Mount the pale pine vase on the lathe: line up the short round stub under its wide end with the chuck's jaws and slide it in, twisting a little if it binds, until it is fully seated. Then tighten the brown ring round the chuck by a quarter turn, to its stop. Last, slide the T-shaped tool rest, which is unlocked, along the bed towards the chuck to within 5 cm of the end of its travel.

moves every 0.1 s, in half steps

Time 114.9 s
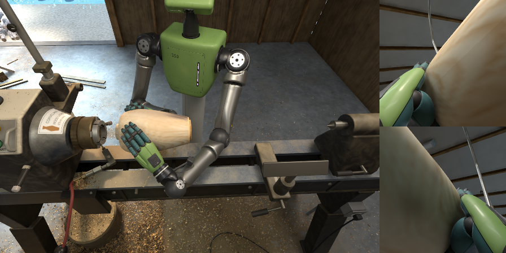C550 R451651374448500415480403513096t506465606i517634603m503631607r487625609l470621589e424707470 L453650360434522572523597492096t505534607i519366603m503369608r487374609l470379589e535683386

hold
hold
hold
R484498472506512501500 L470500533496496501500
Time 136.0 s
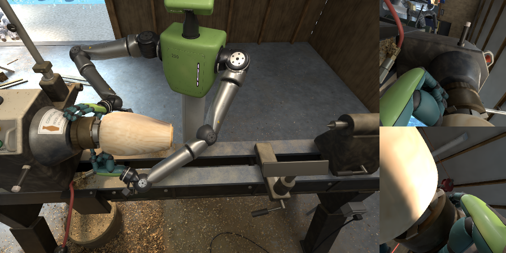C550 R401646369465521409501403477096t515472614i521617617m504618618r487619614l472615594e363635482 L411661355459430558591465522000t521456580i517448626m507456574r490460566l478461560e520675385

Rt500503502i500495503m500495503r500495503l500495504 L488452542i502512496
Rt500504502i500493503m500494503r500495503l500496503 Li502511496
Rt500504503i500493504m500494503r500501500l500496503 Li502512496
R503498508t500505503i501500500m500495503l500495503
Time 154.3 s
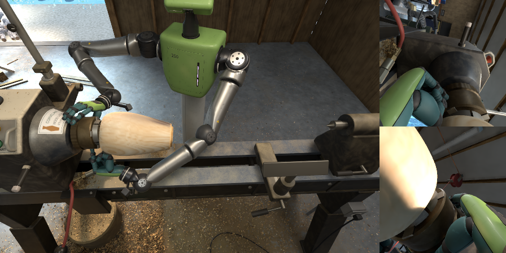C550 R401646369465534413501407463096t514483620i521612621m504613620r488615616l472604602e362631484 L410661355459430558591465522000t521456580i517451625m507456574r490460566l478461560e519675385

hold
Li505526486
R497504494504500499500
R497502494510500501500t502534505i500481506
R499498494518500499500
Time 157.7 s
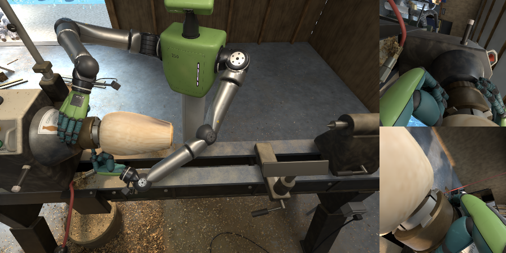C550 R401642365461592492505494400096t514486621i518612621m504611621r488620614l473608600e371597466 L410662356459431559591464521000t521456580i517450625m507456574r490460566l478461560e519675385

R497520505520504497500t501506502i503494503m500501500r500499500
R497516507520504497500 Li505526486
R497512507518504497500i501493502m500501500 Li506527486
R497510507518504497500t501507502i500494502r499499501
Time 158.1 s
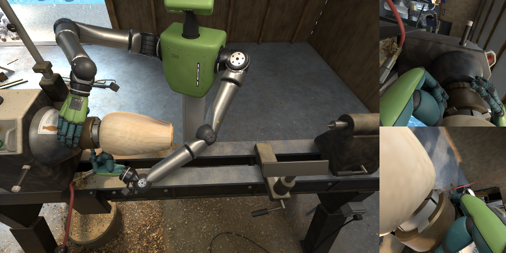C550 R401643364462592501504502400096t514483620i520613620m504612621r488621612l473610598e372596462 L410661356459430559591465522000t521456580i517451625m507456574r490460566l478461560e519675385

R497512507526504498500 Li506527485
R499512506530502500500
R499512506530502500500 Li505525486
R497510508524504499500t499506502r501496502l500493505 Li505526486
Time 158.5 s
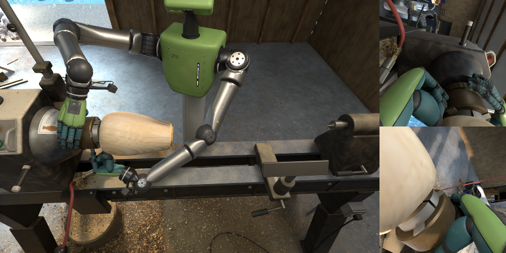C550 R401643364461591514505518402096t515483620i519614620m504613621r487623612l473612597e376594456 L410661355459430558591465522000t521456580i517451625m507456574r490460566l478461560e519675385

R497510510516504498500
Rt499506502i500495502l500492506
hold
hold
R499498510502502500500t499504501i500497501r500498501l500496503
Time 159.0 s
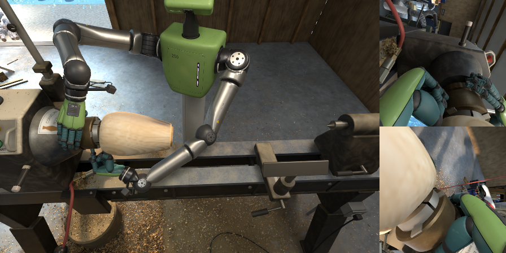C550 R402643363461590518505522403096t515483620i519613620m504613621r488623612l473611597e377594454 L410661355459430558591465522000t521456580i517451625m507456574r490460566l478461560e519675385

R503488506500500500500t500501500i500499500r500499500l500499501e504490499
R505474505493504497500t500499499i500501499m500501499r500501499l500501499e503488508
R505458505485508492500t500498499i500502499m500502499r500503498l500502498e496490517 Li505525486
R507446507476510489500t500496499i500505498m500504498r500504497l499504497
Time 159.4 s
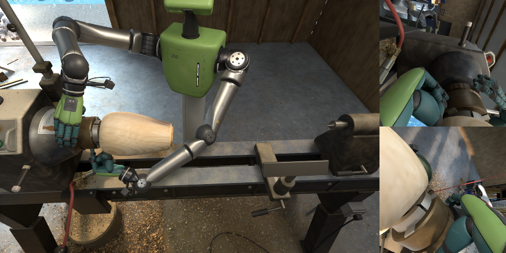C550 R402639363463592514503517401096t515482619i519614619m504614620r488623611l474610598e377592456 L410661355459430558591465522000t521456580i517452625m507456574r490460566l478461560e519675385

R508444511472512488500t500491495i501509494m500509494r500508493l498511490 Li505525487
R505458518468512489500t501487491i501511491m500510492l497514486
R499480522468512489500t499487489i501510491m500512490r499504496l497510490 Li505524487
R498490525468512489500t500492492i501508493
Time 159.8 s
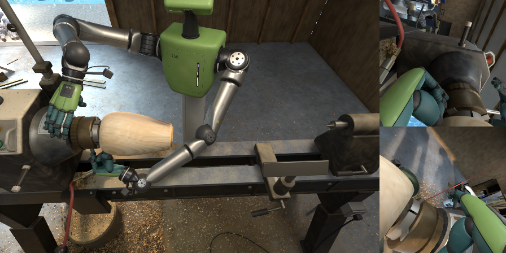C550 R402631364473596493494491401096t515467609i520627609m504627610r488631604l470624585e372593465 L410661355459430558591465522000t521456580i517452625m507456574r490460566l478461560e519675385

R500492524466510491500t500496495l499502497
R500494526466510491500m500502499 Li505523488
R498496527466510489500l500501499
R498494527466510489500t500499500
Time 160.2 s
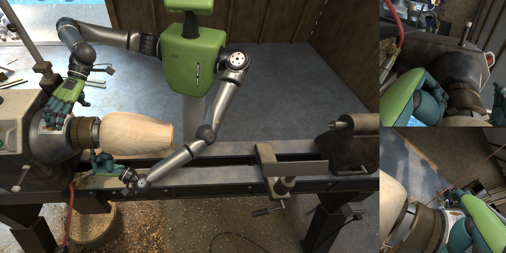C550 R402630367480593471485467407096t515464606i521630607m504631608r487631604l469626583e367600476 L410661355459430558591465522000t521456580i517451625m507456574r490460566l478461560e519675385

R500494526468510490500
R500496524468510490500
R500496524466510491500
R498496527466510489500
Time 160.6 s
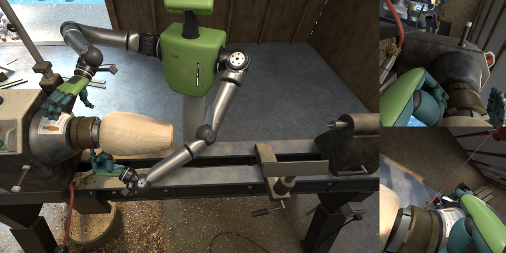C550 R401630371484585450475447419096t515464606i521630607m504631608r487631604l469625583e364607485 L410661355459430558591465522000t521456580i517452625m507456574r490460566l478461560e519675385

R500496524468508489500 Li505523488
R500496524466508491500e494526531
R500496524466510491500
R500498524468510490500
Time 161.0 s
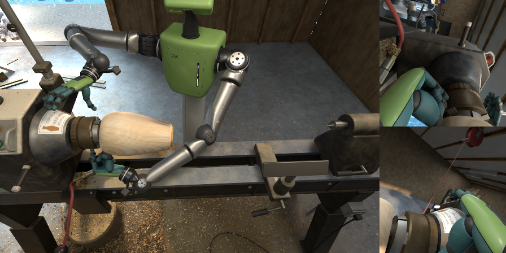C550 R401629374486572432465432436096t515464606i521630607m504631608r487631604l469625583e363614492 L410661355459430558591465522000t521456580i517451625m507456574r490460566l478461560e519675385

R500498524468510490500 Li505523488
R499496522473508492500
R501496518479506493500 Li505522488
R502496512487504496500
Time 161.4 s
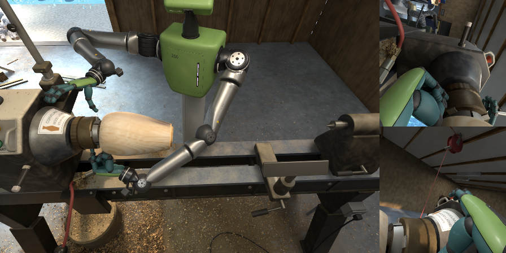C550 R401628376487559420458424450096t515464606i521630607m504631608r487631604l469625583e362619495 L410661355459430558591465522000t521456580i517451625m507456574r490460566l478461560e519675385

hold
Li505523488
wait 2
Rt518511507i501502499m500501500 Li505524488
Rt547538510i503505497m500504501r499503500l499500500
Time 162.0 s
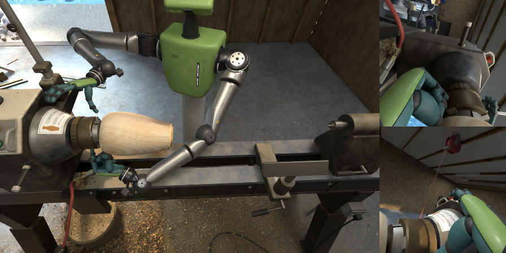C550 R400628376486559420458424451096t519466608i521630607m504631608r487631604l469625583e362619494 L410661355459430558591465522000t521456580i517451625m507456574r490460566l478461560e519675385

Rt563572497i504508495m500515498r498506498l497499501
Rt547596475i504509493m501520494r496511495l494499501 Li505523488
Rt503598461i503506495m501515494r496510494l492500499
Rt477568468i502504496l494501498
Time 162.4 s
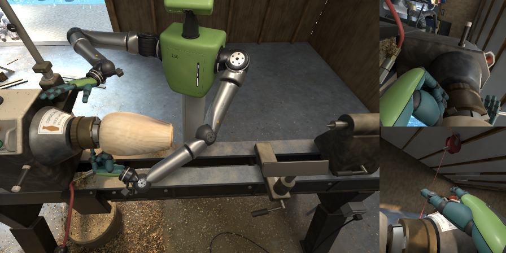C550 R400628376486559420458424451049t581583582i526641599m505653602r483644598l463623586e362619494 L410661355459430558591465522000t521456580i517451625m507456574r490460566l478461560e519675385

Rt474532486m500499501r499500500l496501499
Rt489506500i497495506m499490509r500497503 Li505524488
Rt492489510i491464526m499454523r501479515l500491508 Li505524487
Rt487474513i490432530m500410505r504428517l506456520
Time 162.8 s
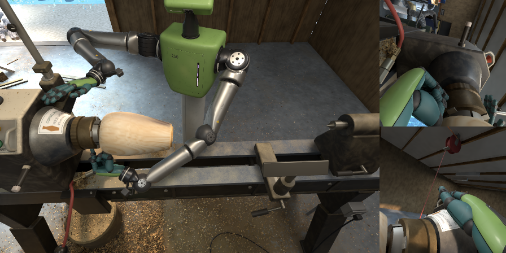C550 R400628376486559420458424451022t560597580i522632609m504636616r483637604l460621588e362619494 L410661355459430558591465522000t521456580i517452625m507456574r490460566l478461560e519675385

Rt476462508i495420517m502408465r507404481l514424500 Li505523488
Rt468459495i499447503m503444454r506427454l515432469
Rt477471492i501472496m502484471r504472454l504464459
Rt488484495i501489497m500497492r501496479l505492473
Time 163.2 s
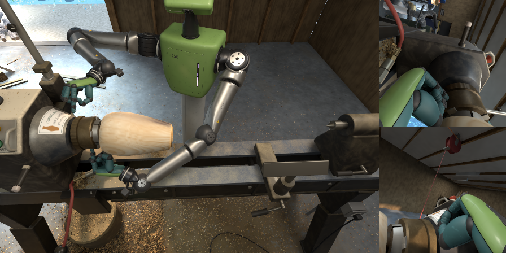C550 R400628376486559420458424451000t526548582i517553626m506543580r490540570l476539566e362619494 L410661355459430558591465522000t521456580i517452625m507456574r490460566l478461560e519675385

Rt494495498i501493498m500499494r500500493l503500490
R505498507t498498499i500498499m500500495l501500496
R511504504t498498499i500498499
R516510502t498498499i500499500
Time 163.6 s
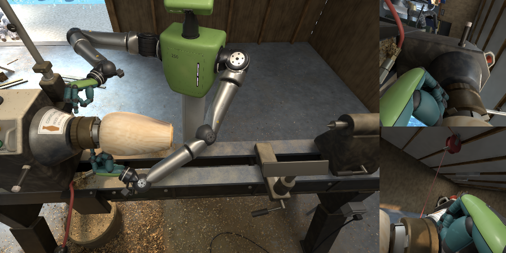C550 R401630375487559420458424451000t522545581i517548624m506543575r490540567l477539560e362619493 L410661355459430558591465522000t521456580i517451625m507456574r490460566l478461560e519675385

R514512500
R508512499t499500500
R502510500
R502510500
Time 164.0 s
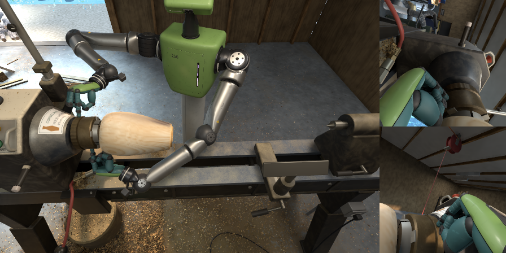C550 R402632374486559420458424451000t521544580i517547624m506543575r490540567l478539560e362620490 L410661355459430558591465522000t521456580i517452625m507456574r490460566l478461560e519675385

R502512500
R501518496
R501522494
R501526492 Li505524487
